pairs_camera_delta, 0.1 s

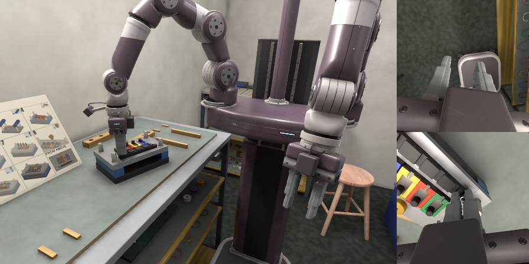R -250 59 789, -2 93 37, 20 37 -91, 8. L 207 151 492, -18 96 20, -72 -27 64, 36. Base. Camera 462, 3 -93 -36

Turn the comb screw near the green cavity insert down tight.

R: position x=+0 y=+0 z=+0 rotation rx=-0.4 ry=+17.6 rz=+7.3 grip=-8 | base forward=+0 left=+0 turn_left=+0.0
